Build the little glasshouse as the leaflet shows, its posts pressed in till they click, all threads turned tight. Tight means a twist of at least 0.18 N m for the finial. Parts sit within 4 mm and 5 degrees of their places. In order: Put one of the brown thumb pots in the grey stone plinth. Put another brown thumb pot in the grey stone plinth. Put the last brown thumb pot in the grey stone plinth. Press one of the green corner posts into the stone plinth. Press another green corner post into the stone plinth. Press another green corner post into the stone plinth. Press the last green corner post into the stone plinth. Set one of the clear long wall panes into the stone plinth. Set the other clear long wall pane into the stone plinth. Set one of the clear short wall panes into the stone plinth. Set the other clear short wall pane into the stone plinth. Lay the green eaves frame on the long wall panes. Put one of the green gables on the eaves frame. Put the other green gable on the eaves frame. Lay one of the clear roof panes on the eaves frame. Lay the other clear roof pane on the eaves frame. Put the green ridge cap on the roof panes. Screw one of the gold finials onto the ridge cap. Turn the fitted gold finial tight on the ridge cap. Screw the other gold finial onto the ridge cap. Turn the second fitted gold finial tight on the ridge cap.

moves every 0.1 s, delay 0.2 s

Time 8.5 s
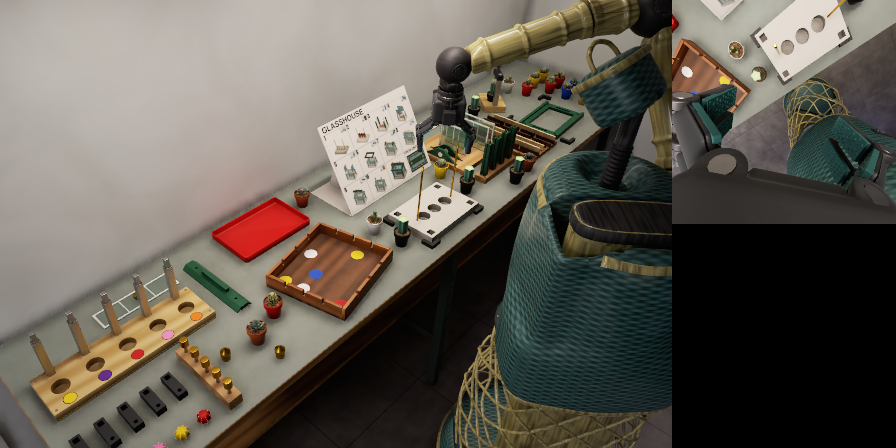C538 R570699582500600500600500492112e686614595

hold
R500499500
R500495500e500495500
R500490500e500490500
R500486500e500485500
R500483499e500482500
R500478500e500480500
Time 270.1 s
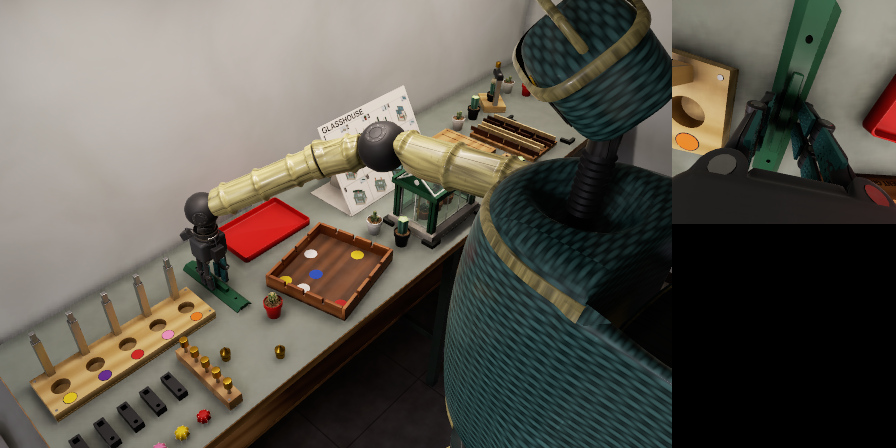C538 R415773538500600500568500573032e526668533

hold
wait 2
R500498500
R500489500
R500479500
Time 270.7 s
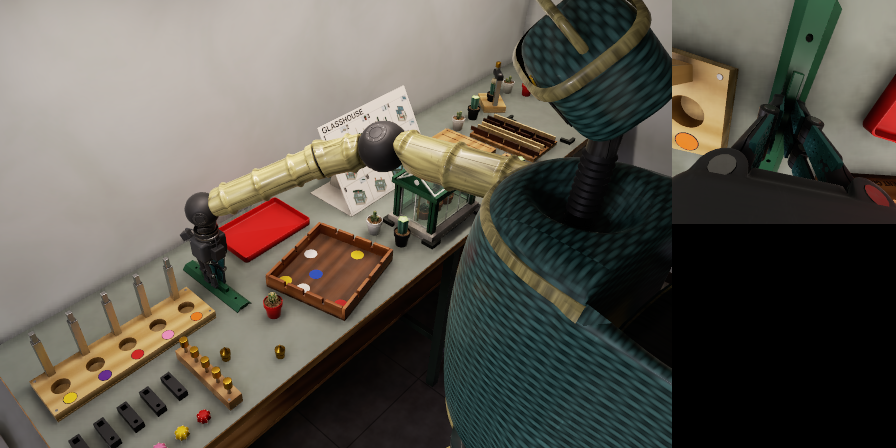C538 R415773538500600500568500573012e526668534

R500475500
R500477499
R500486500
hold
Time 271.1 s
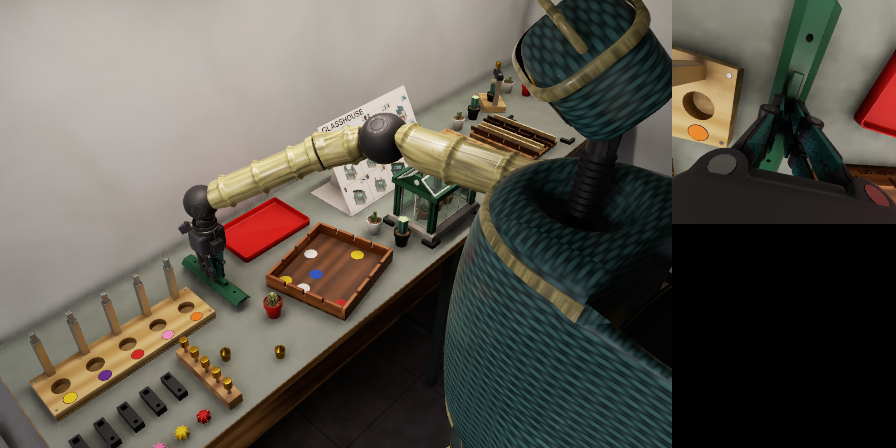C538 R415767538500600500568500573012e526663535

hold
hold
R501489500e503494505
R503477501e506486508
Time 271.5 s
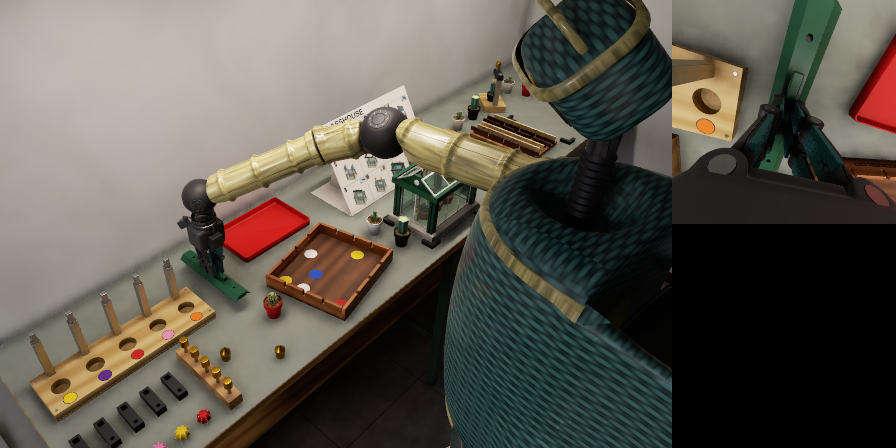C538 R415763538500600500568500573012e527660535

R507464504500498500500e512475512
R512456506500496500500e516470516
R520455510500494500500e523467521
R528458513500492500500e529467525
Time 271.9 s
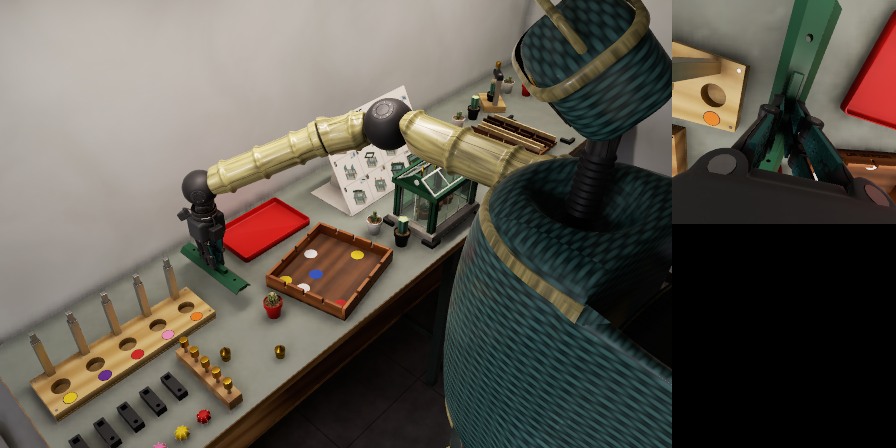C538 R417752539500600500567500575012e532651541

R533460517499490500500e533467526
R537465518499490499500e537473526
R541470520500489499500e540476526
R543474521500488499500e543478525
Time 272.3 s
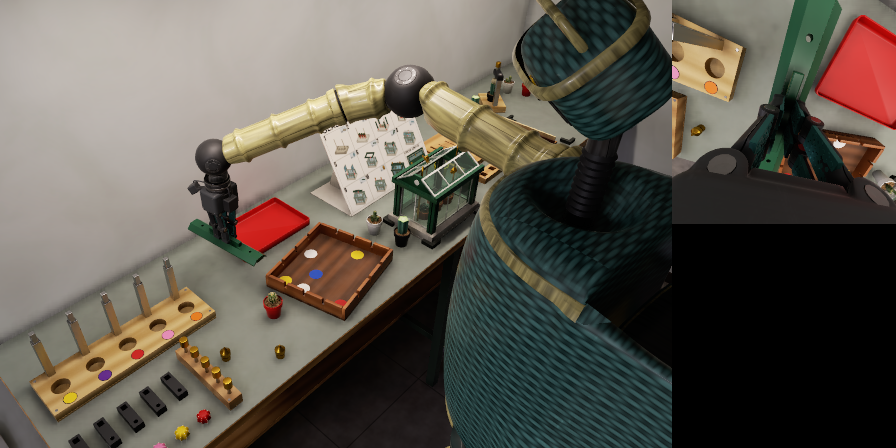C538 R430735545499600500557500582012e546637552

R545477522499488499500e544482524
R545480523499487499500e545485522
R546482524500486500500e546487521
R547485523500486500500e547488519
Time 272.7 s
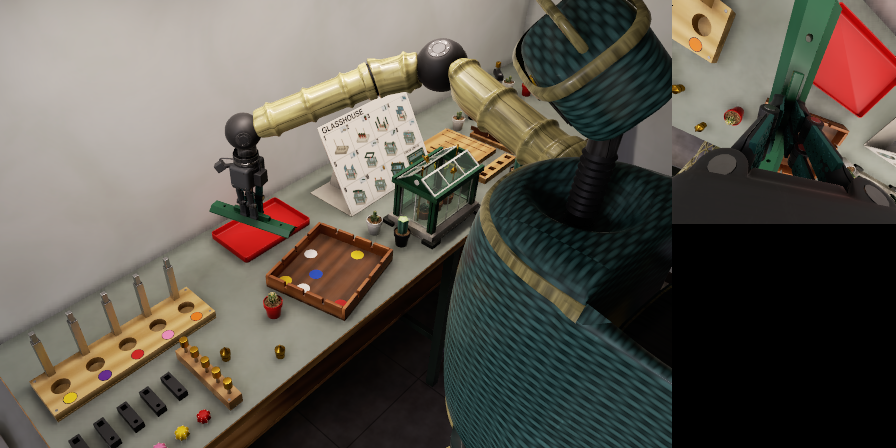C538 R446725553500600500543500590012e561630560

R547487523499486499500e547491517
R547488523499486499500e548495516
R547490524500485499500e548496514
R548490524500485499500e549497512
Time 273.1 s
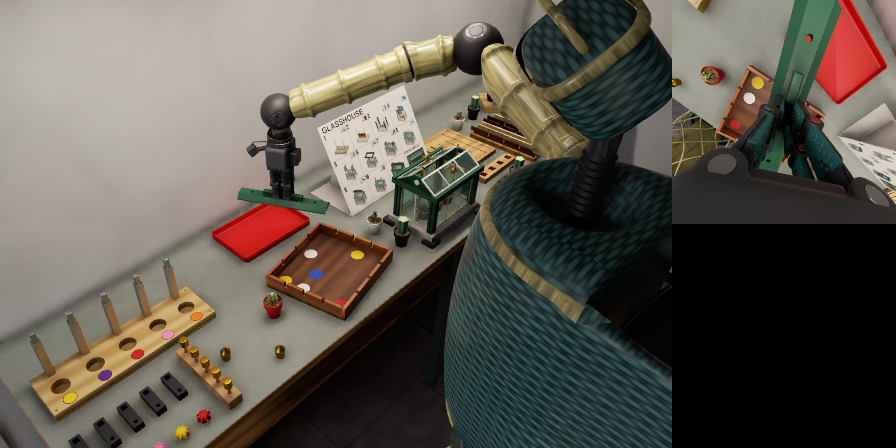C538 R469717565499600500520500598012e587624570

R548491524500485499500e549498510
R548493524500484500500e548499508
R548494524500484500500e548500506
R548494524500485499500e548503505
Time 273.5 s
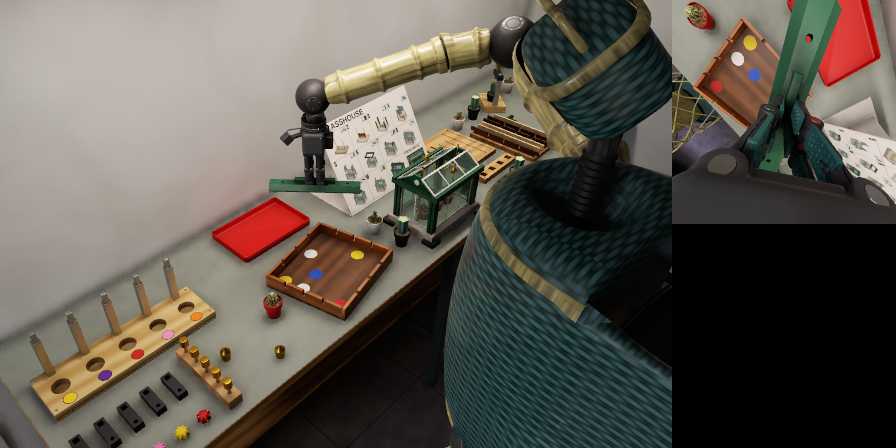C538 R490713575500600500497500600012e609623575

R548495524500485499500e547504503
R548495524500486499500e547504501
R548496523500486499500e546505499
R547496523500486500500e546504497
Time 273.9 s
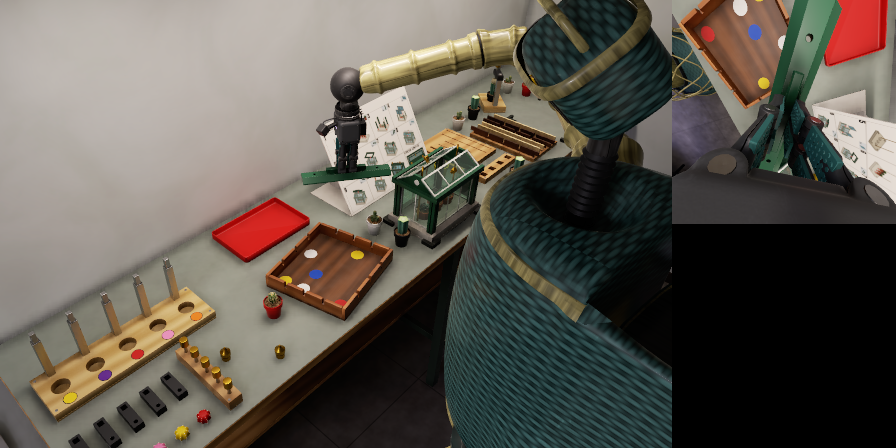C538 R511711586500600500474500597012e630625576

R547497523500486500500e545506496
R547497524500487499500e543508495
R548498524500488499500e543508493
R548498523500488499500e540508492
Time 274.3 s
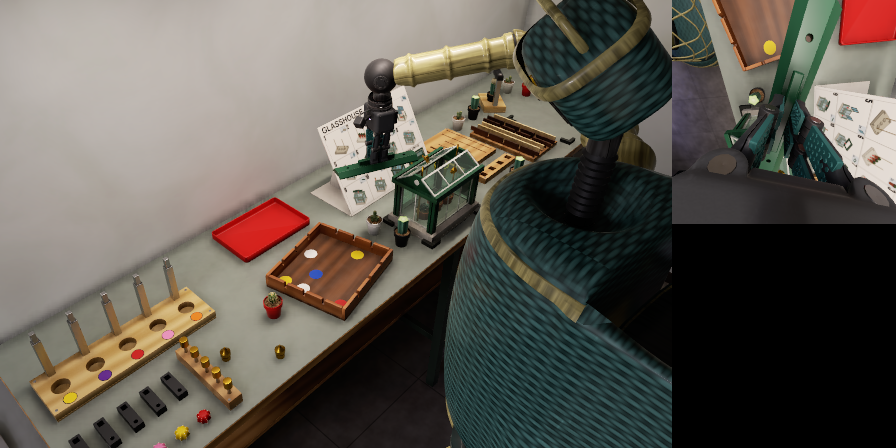C538 R532710596500600500454500589012e650628574

R547498523500489500500e539509491
R547498523500490500500e538510490
R547499523500490499500e536510489
R546500522500491499500e532510489
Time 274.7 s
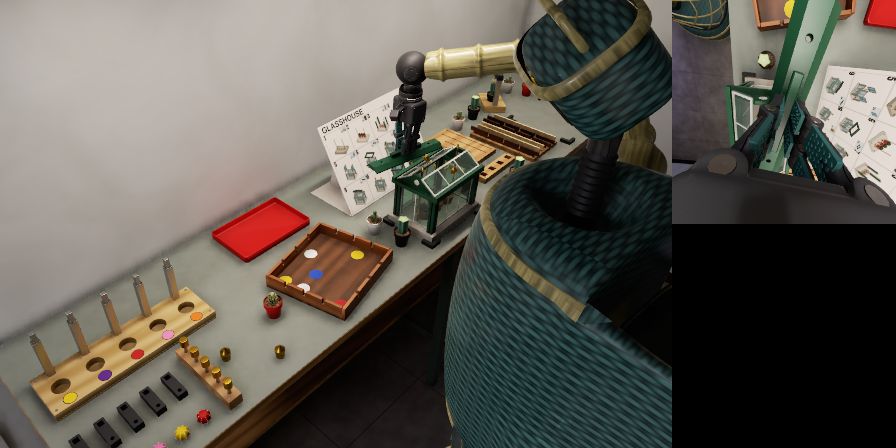C538 R551710606500600500441500580012e664631571

R541502520501493500500e530511489
R533505517501495500500
R520510510
R508513504500499499500
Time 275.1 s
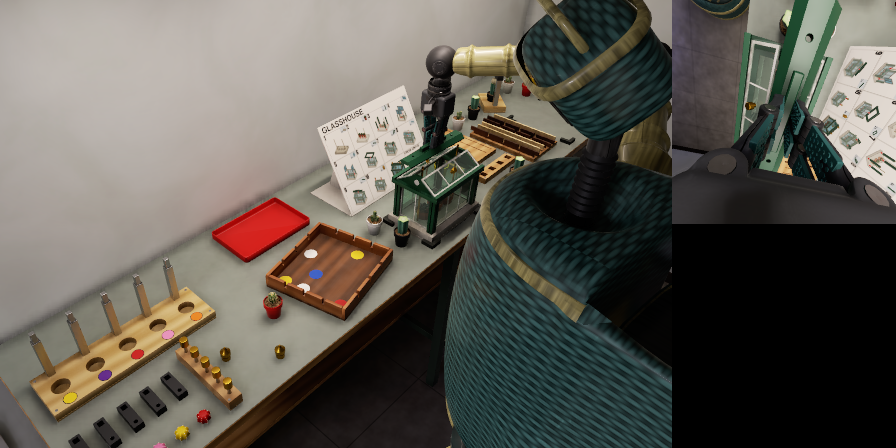C538 R573711617500600500429500571012e682637565

R501509500
hold
R499498498
hold
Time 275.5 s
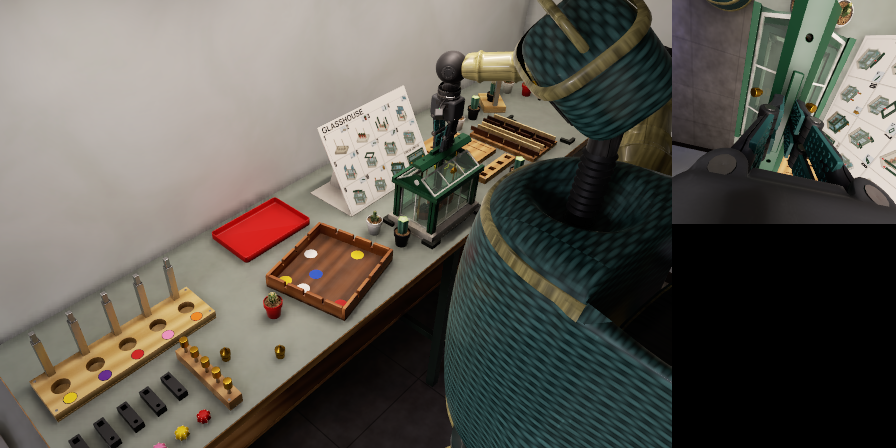C538 R576716619501600500428501570012e682638565

hold
hold
R499498499
R498498498
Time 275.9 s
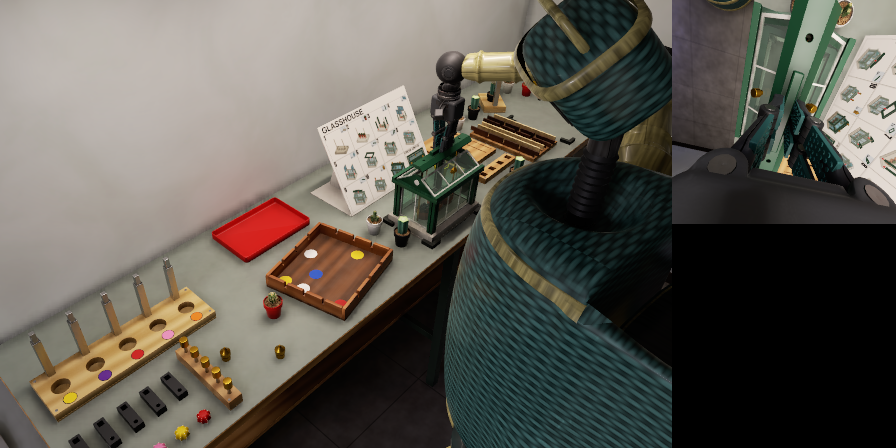C538 R577716619501600500428501570012e682638565

hold
hold
hold
R500502499
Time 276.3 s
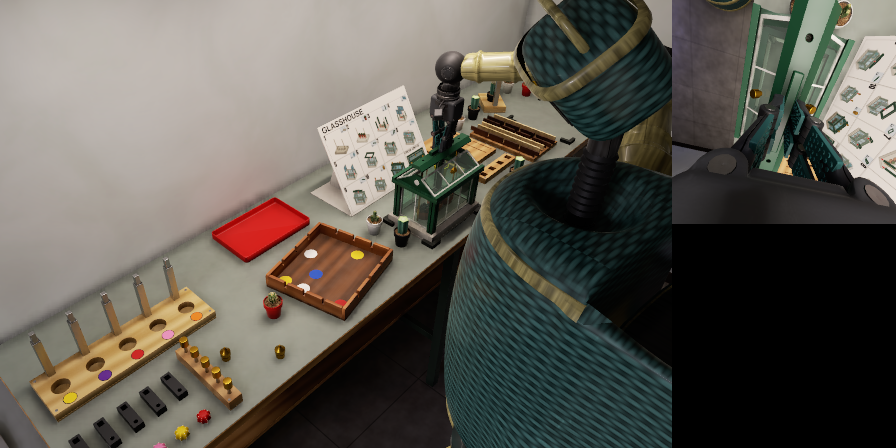C538 R576716618501600500428501570012e682637565

R501506499500500501500
R501508500
R500507500
hold
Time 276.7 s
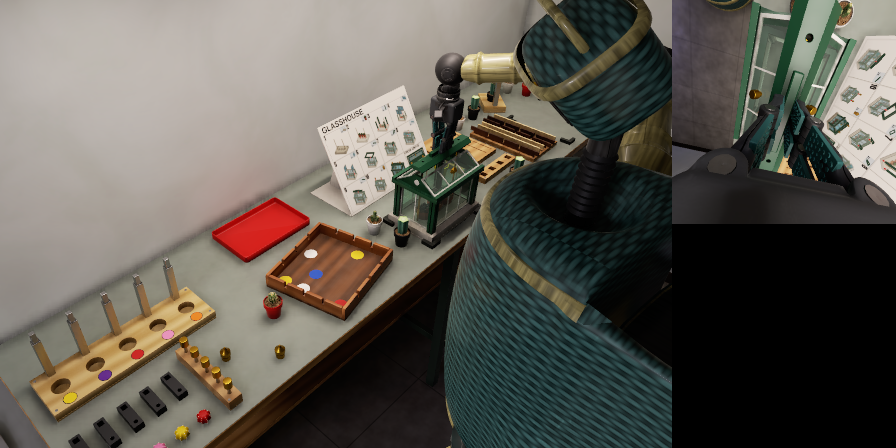C538 R576718619500600500428500570012e682638565

hold
R499499499501500500500
hold
hold
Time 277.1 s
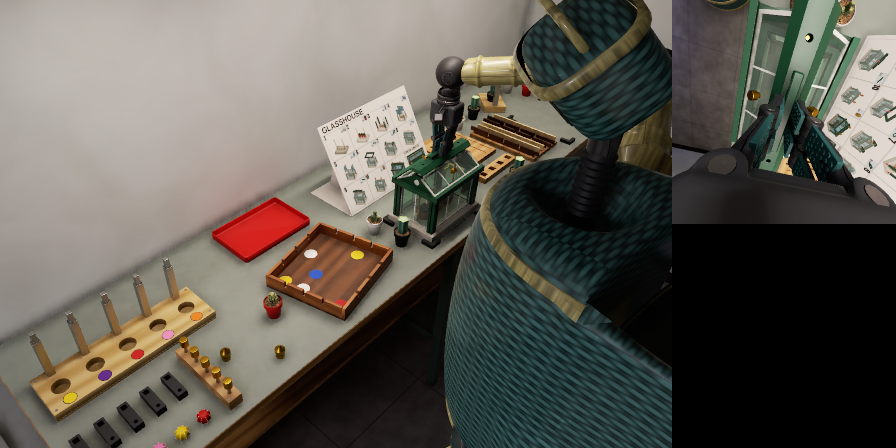C538 R576719619500600500428500570012e682638565

R500505499
R500511499
R499510499
R499505499500500500518
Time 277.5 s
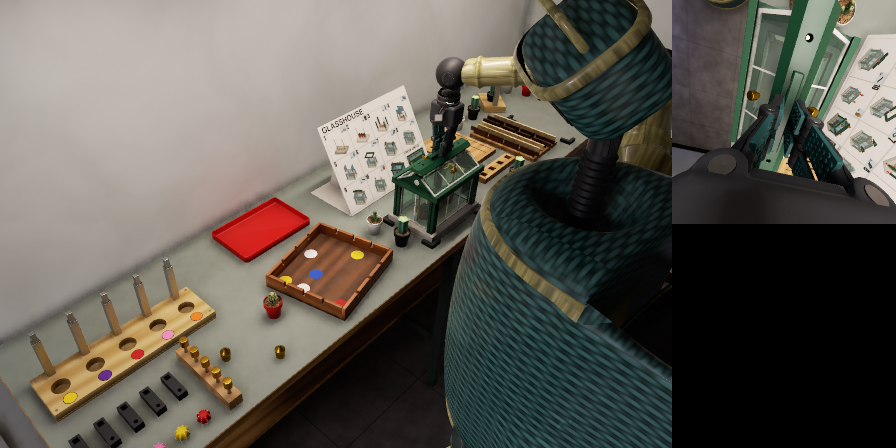C538 R577721619500600500428500570012e682639565

hold
hold
R500500500
hold
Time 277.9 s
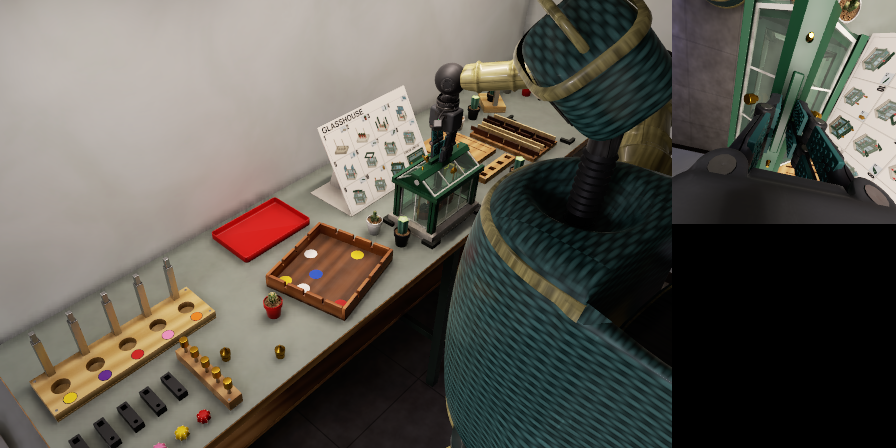C538 R576724618500600501428500570030e682639566

hold
hold
hold
hold
R499489499
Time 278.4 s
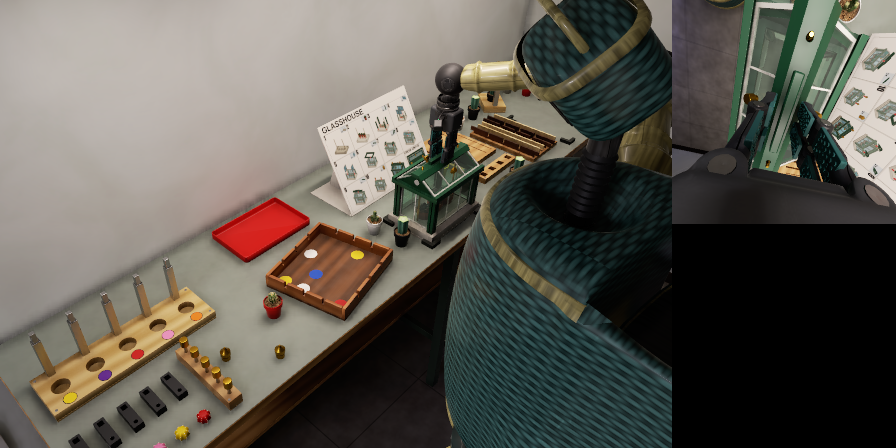C538 R576724619500600500428500570030e682639566

R497480496500500500530
R487481483e497497501
R476488469500499500500e493497503
R469494461e487494505
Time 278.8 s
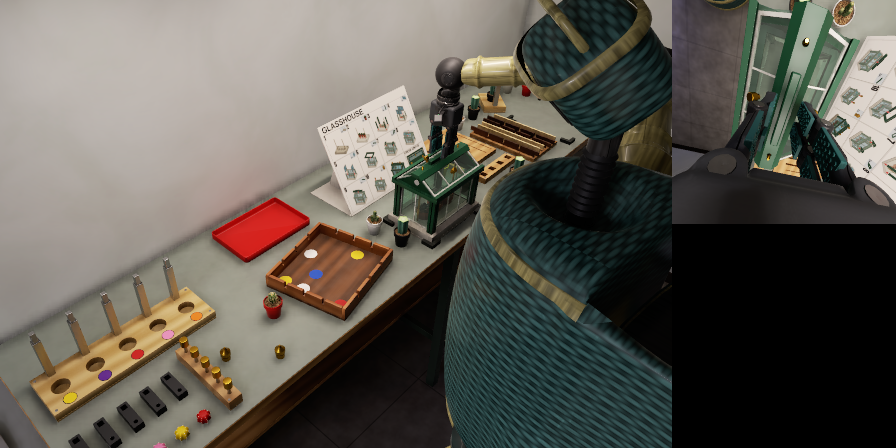C538 R574718616499600500428499570044e682638565

R466497458500498499500e482492507
R466499458e479492508
R466500458499498500500e477492508
R466500457e475492508
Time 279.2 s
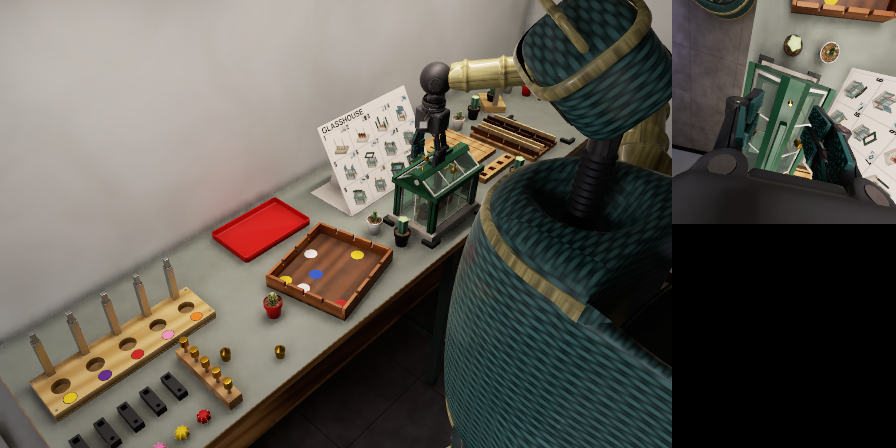C538 R562716600500600501427500568060e677636567

R466500457500498500500e473492508
R466500458500498500500e471492508
R466501458499497501500e468493508
R466501457499497501500e466491507
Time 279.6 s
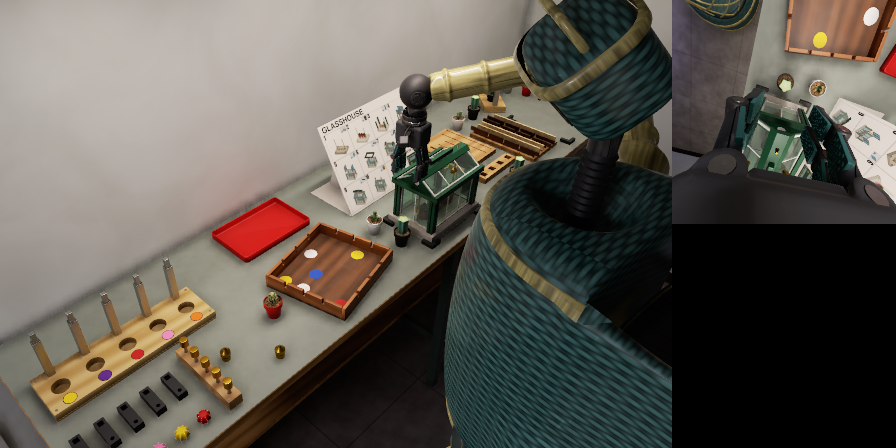C538 R545716580501600501425500566060e662631572

R466501457499498500500e463492507
R467502458500498500500e461494506
R466502458500497500500e459493505
R466503458499497501500e459495504
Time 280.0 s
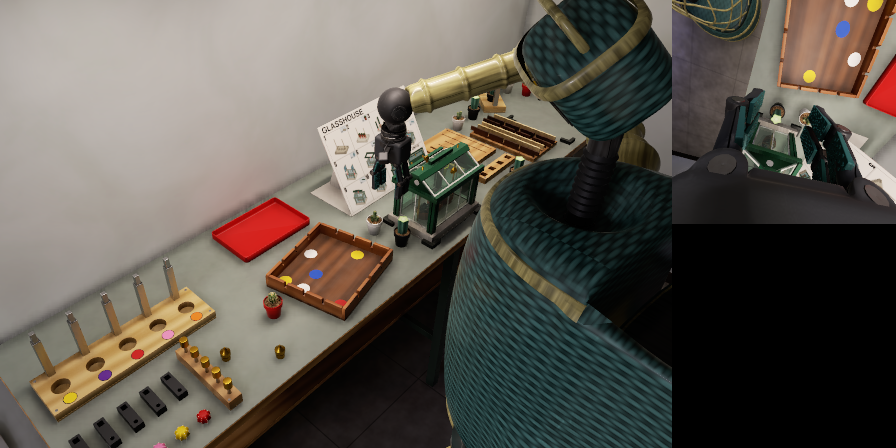C538 R532717563500600500423500563060e650628574

R467503458499498501500e457495502
R467504458500498500500e454496501
R467505458500497500500e452497499
R466506458499497500500e453498498
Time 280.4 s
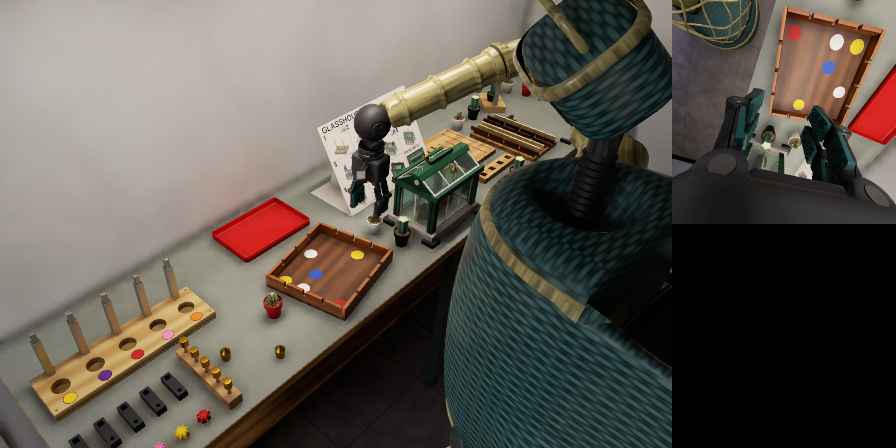C538 R516719543500600501420500560060e626625576

R467507459499497500500e452500496
R467507459500497501500e451501494
R467508459500498501500e451502492
R467510458500498501500e449504489
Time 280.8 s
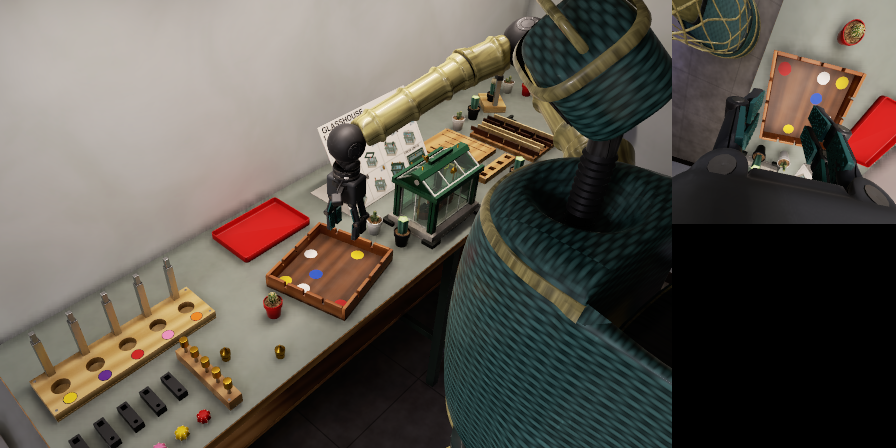C538 R503722527501600500418501557060e609624575

R468512459500498500500e450505487
R468513460500498500500e451507486
R468514460499498501500e452510484
R469517460499498501500e454512483
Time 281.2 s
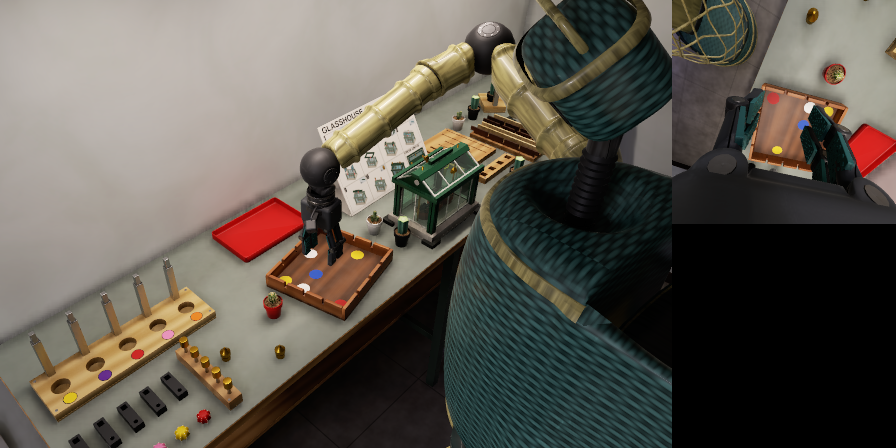C538 R487727507501600501416500554060e580627568

R470520462500498501500e455513481
R471524463500498501500e456517480
R472528465500498500500e458519479
R475534469500498500500e462524480
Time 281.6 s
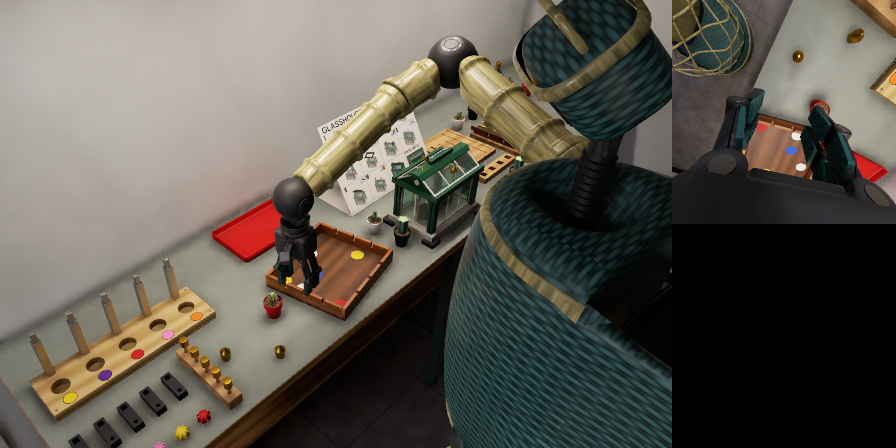C538 R473736490500600500414500551060e560633560

R480539475e469527483
R487539484e478527488
R494536492e487523493
R498528497e494517497
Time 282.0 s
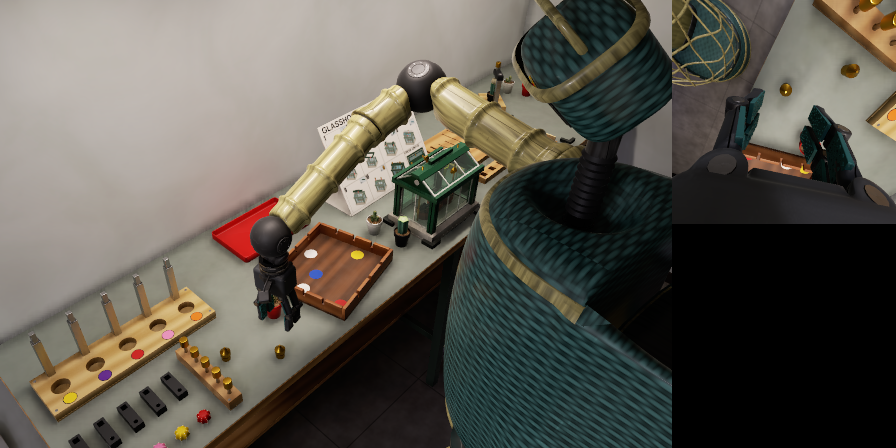C538 R465750479501600500413501549060e547641553

R499521500e496513498
R500511500
hold
hold
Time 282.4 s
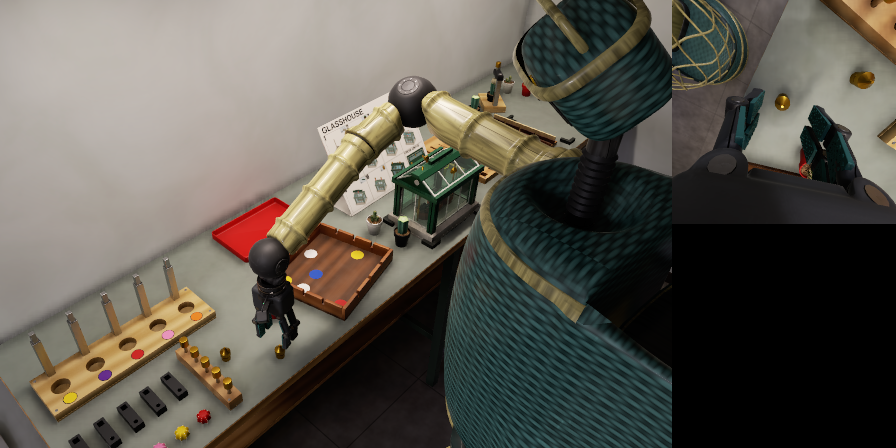C538 R464761478501600500413501550060e543649551

hold
hold
hold
hold
R501500501
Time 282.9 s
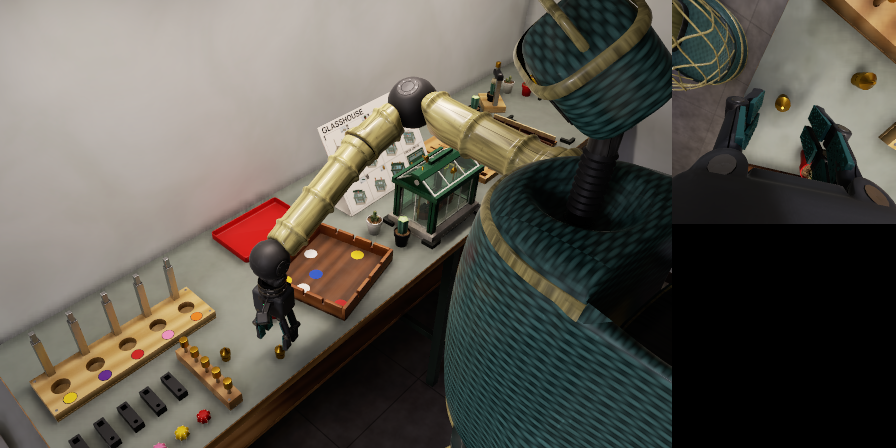C538 R464762477500600500413500549060e543650551

hold
hold
hold
R501507499500499500484
R501515498
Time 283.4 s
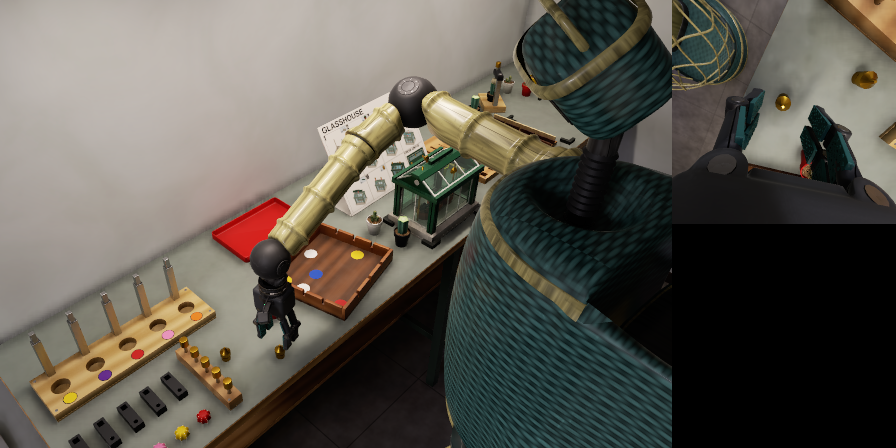C538 R464762478500600500413500549060e543650551

R501520499500499500500e498514499
R500522500e498516499
R500520500e498515499
R500514500
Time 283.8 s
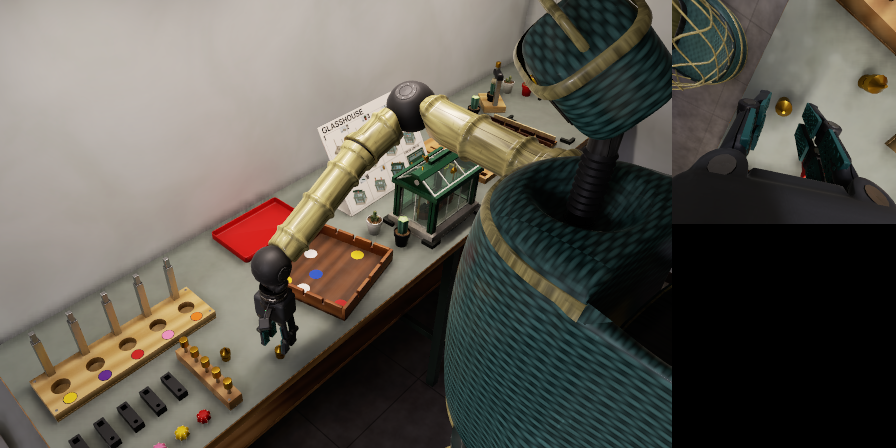C538 R464767477500600500412500548044e542653550

R501508499
hold
hold
R500500500500500500460
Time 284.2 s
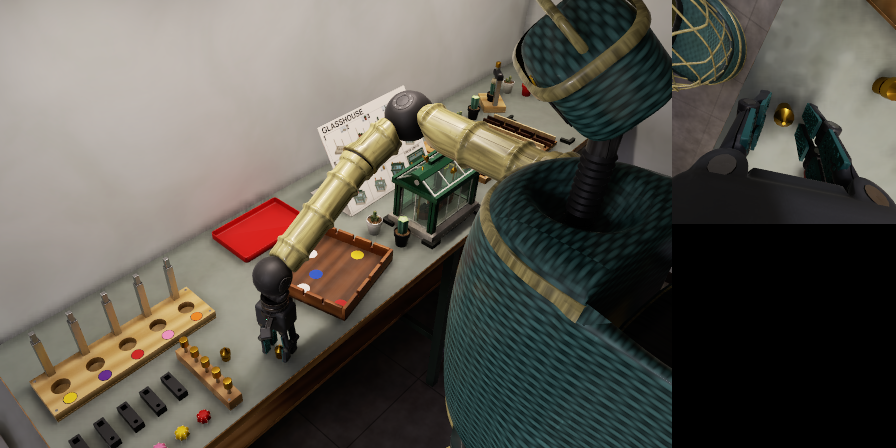C538 R464774477500600500412500548044e541658550

R500500500500500500460
R500500500500500500460
R500500500500500500476
R500498500
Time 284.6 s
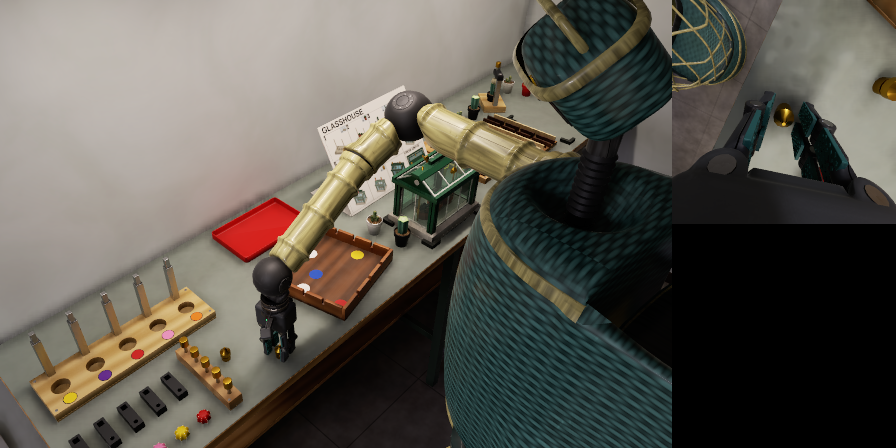C538 R464774477500600500412500548023e541658550

R500489499
R500480499
R500477500e504486503
R500479500e504489503
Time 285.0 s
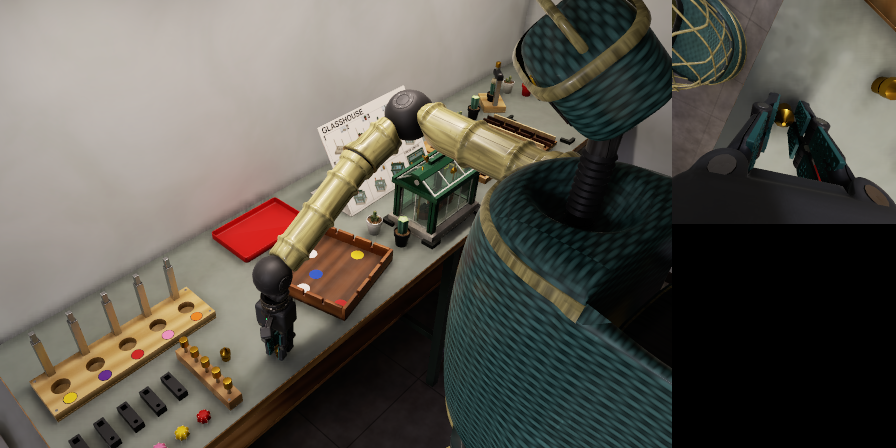C538 R464771477500600500412500548023e541654550

R500487500e504493503
hold
R500500499500500500500
hold
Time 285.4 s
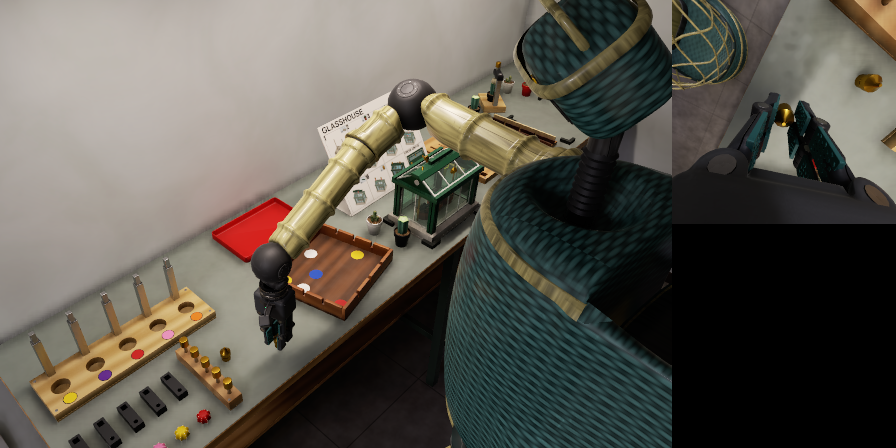C538 R464764477500600500412500548023e543651551

R500498500
R501490501
R502479502
R503467504500499500500e510479506
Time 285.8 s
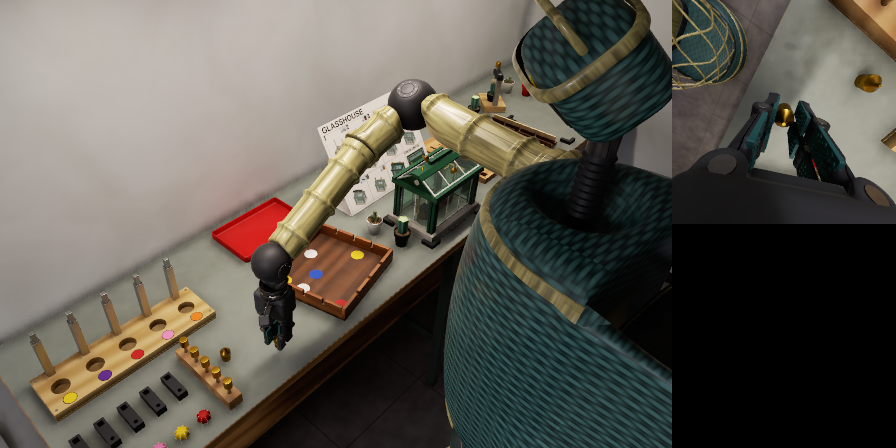C538 R464763477500600500412500548023e543650551

R505458506500497500500e515476509
R509453512500495500500e520472511
R513453517500494499500e525471513
R517456522500493499500e531474516
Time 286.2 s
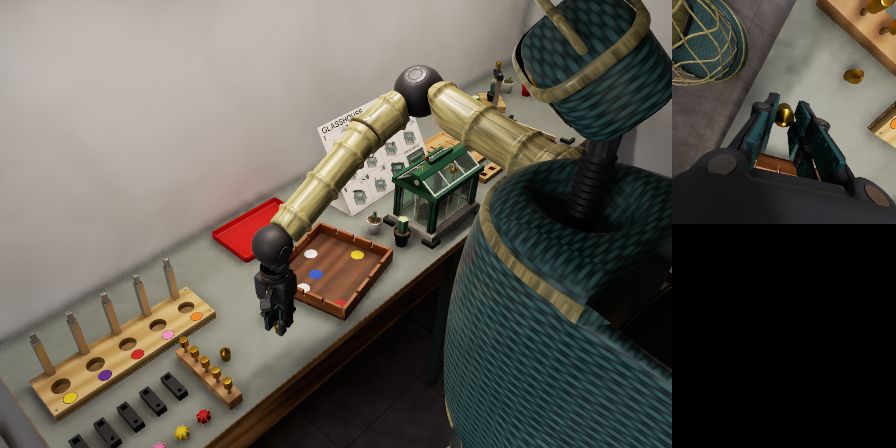C538 R466747480499600500411499545023e549639554

R520459526500491500500e536476517
R523463530500490500500e540478518
R526467532500490499500e542482518
R527471535500490499500e544485517
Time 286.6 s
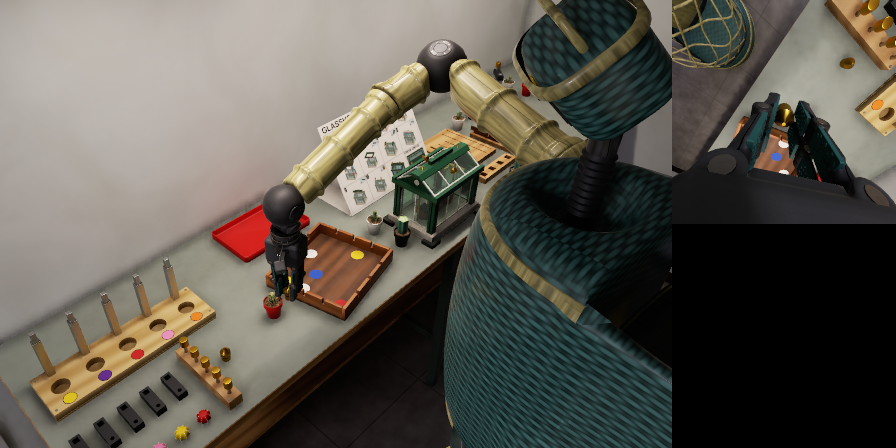C538 R474729490499600500406499534023e565628562

R528475537500490499500e547489517
R529477538500489499500e550492517
R530480539500488499500e550494515
R530483540500488499500e548496512
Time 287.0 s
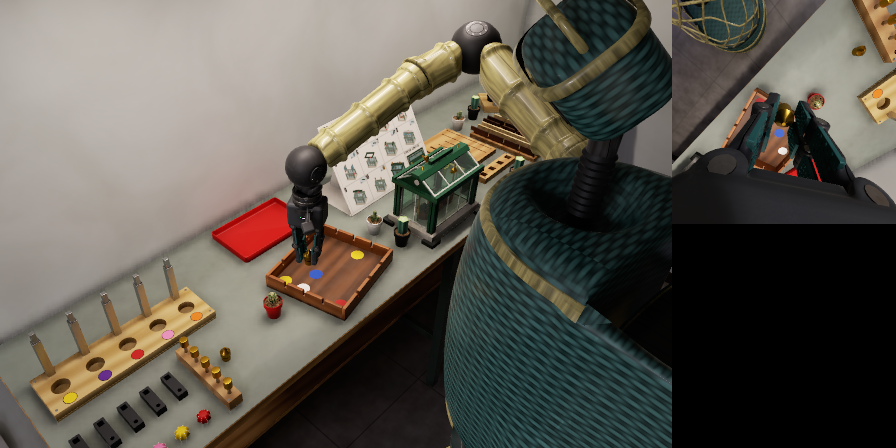C538 R486716505499600500402499519023e586623569

R530485541500488500500e551498511
R531487541500488500500e550500509
R532487541500487499500e549501507
R532489541501487499500e548503505
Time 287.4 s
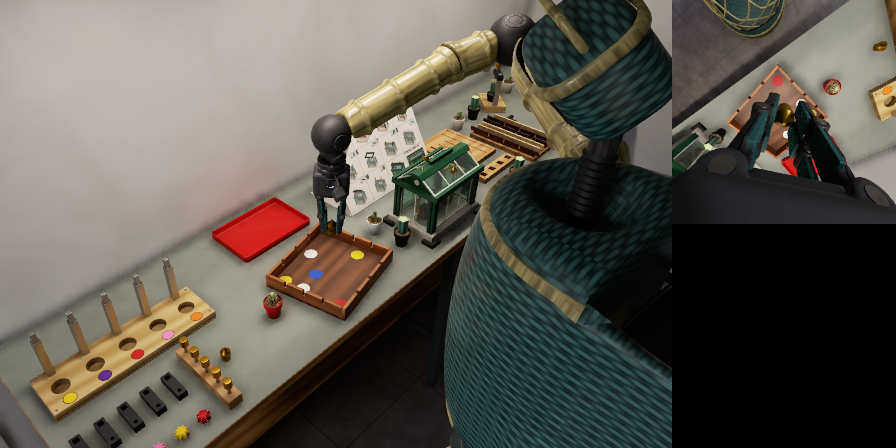C538 R499709523499600499400499501023e608622574

R531491541501488500500e547505503
R531492541500488500500e547507502
R532493541500488499500e544506500
R532495542501488499500e541505498
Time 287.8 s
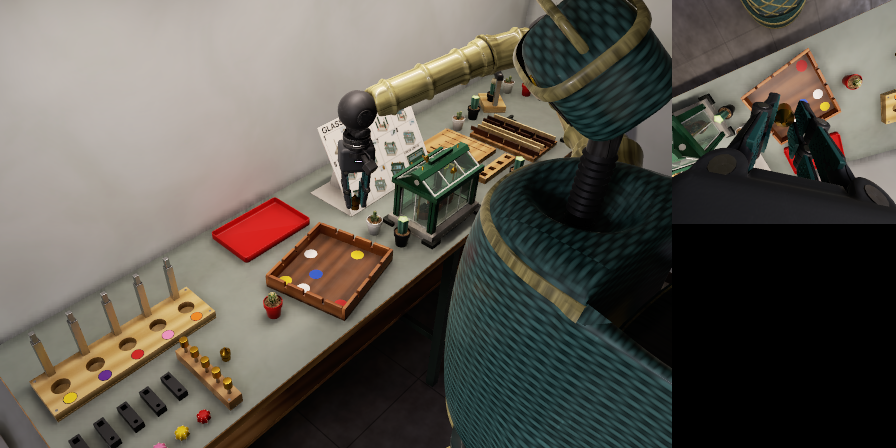C538 R514704541499600500402499482023e630624576

R531495541501488500500e541507497
R531495541500488500500e540509496
R532496541500489499500e537508495
R532498541501490499500e535508494
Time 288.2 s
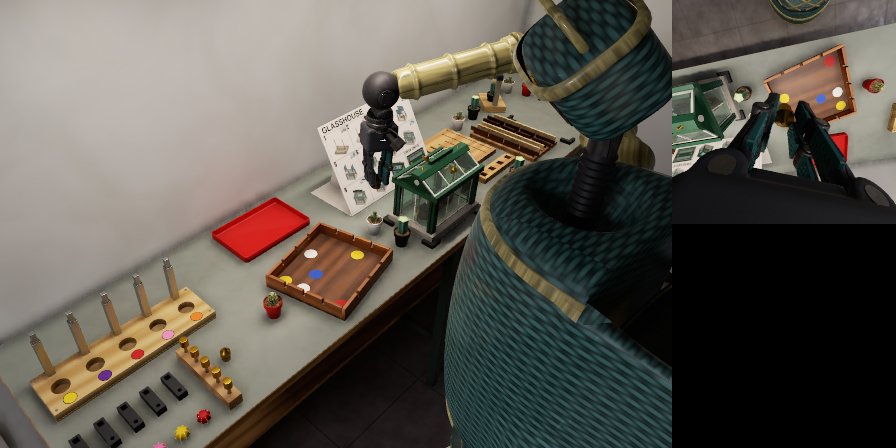C538 R528702560499600499407499464023e649628574

R532498541501490500500e532511494
R532498541501490500500
R531498541501491500500
R531499542500492499500
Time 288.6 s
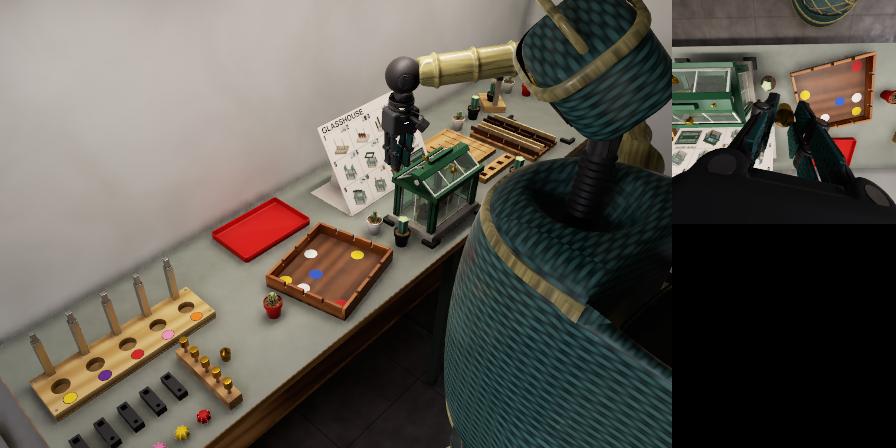C538 R542701578500600499414500449023e664632572

R531500540500493499500e524509493
R527503535501494500500e520510494
R522507529501496500500e514509496
R513511517
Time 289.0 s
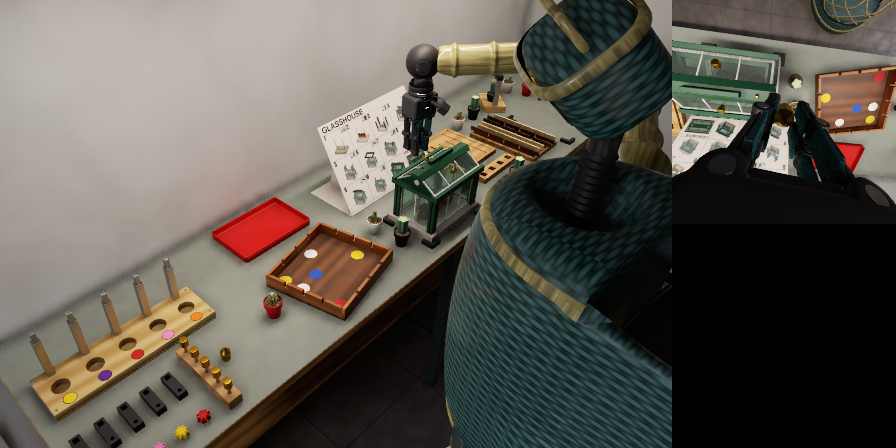C538 R556701596500600499420500439023e674635568

R504514506501497500500
R500509501501487500500
R499502499500476500500
R499499498500471500500
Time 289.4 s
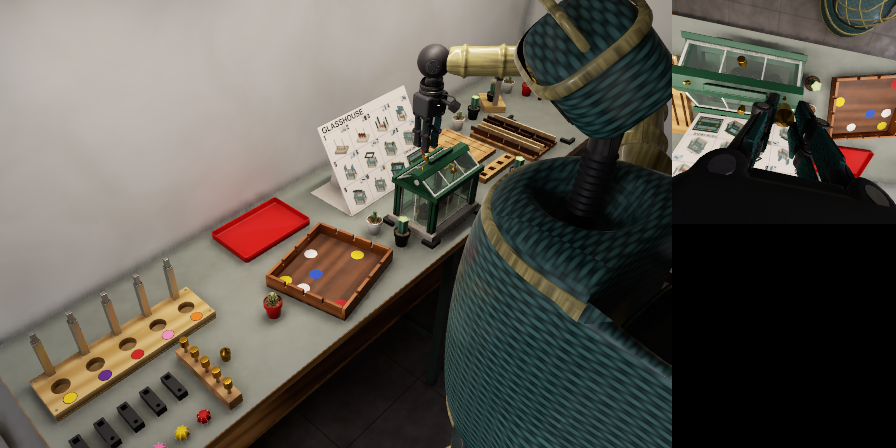C538 R561706603500600500425500434023e676638568

R499499499500472500500e501503500
R499499499500483500500
hold
hold
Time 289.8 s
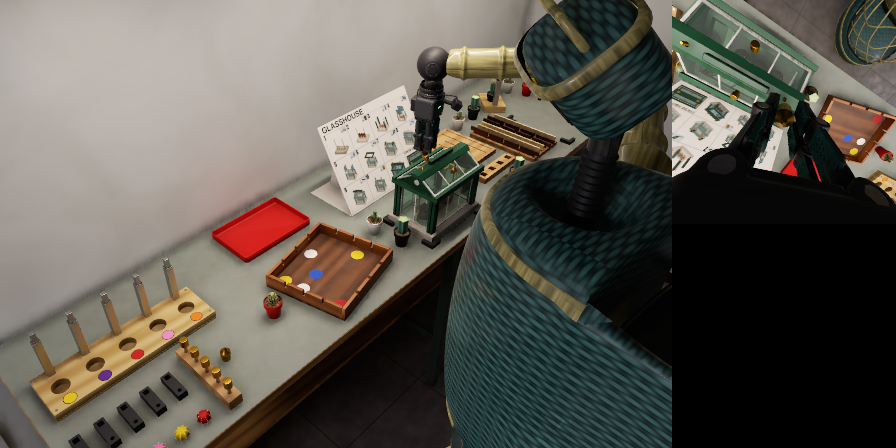C538 R561706603500600500456500410023e676638568

hold
hold
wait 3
R499507497
R499515497
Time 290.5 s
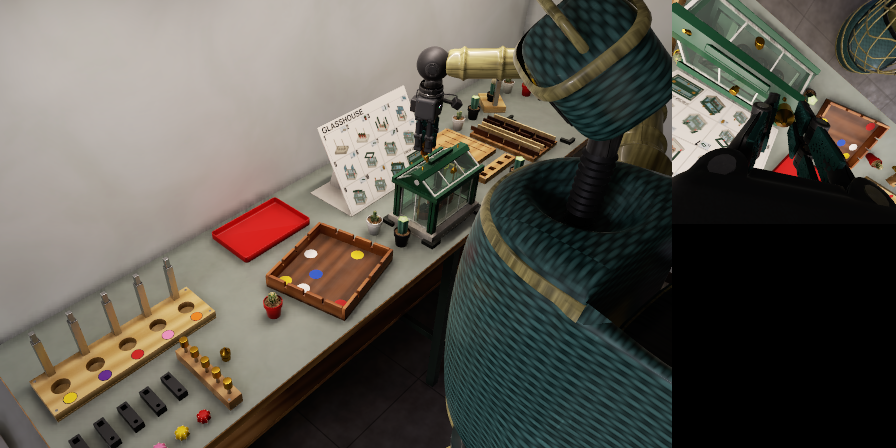C538 R561706603500600500458500409023e676638568

R500520498
R500520499501499500500
R500515499
R499510499500500500500
